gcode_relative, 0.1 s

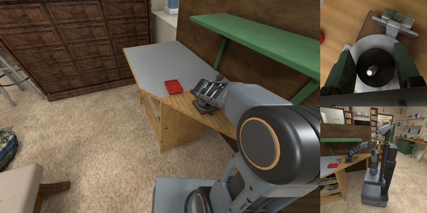R 511 -52 54, 56 -39 -73, -57 -82 0, 53. Base. Camera 20 170 504, 68 3 -73, 5 -100 0

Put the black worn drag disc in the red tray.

G91 G1 X0.0 Y0.0 Z7.9 A0.0 B0.0 C0.0 S42.6
